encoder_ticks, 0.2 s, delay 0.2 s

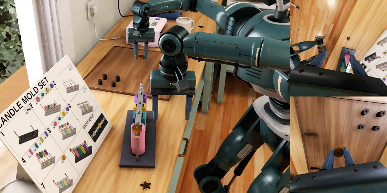R joints 98 83 -94 109 -88 94 -51, 386 -421 103, 0 -1 -100, 98 -22 0, 29. L joints 136 41 -125 95 -57 87 -65, 462 235 236, -1 0 -100, 96 -28 0, 72. Torso joints 370. Base. Camera 733 1017 786, -21 -83 -51, -97 24 0
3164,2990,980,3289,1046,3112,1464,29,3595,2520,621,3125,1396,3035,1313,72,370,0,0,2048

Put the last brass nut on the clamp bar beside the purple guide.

3222,2810,971,3322,1107,3126,1697,17,3518,2394,620,3023,1418,2973,1792,56,369,0,0,2048
